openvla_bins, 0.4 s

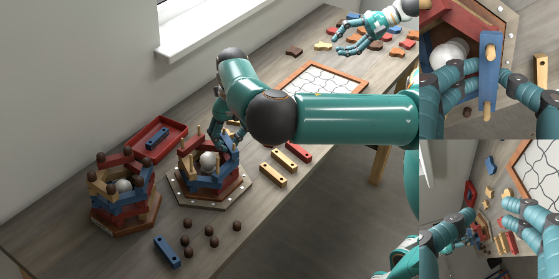R 388 -286 1458, -85 44 28, 51 62 59, 28, tips 0 -23 146, 12 22 147, -12 22 147. L 49 10 1236, -1 77 64, 93 -23 28, 14, tips 0 16 144, 12 -15 146, -12 -15 146. Base. Camera 924, 0 -76 -65

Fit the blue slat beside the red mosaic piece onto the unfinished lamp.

128 128 128 128 128 128 56 128 128 128 128 128 128 128 128 128 128 134 133 128 128 128 3 128 145 135 128 113 134 128 114 134 128 128 128
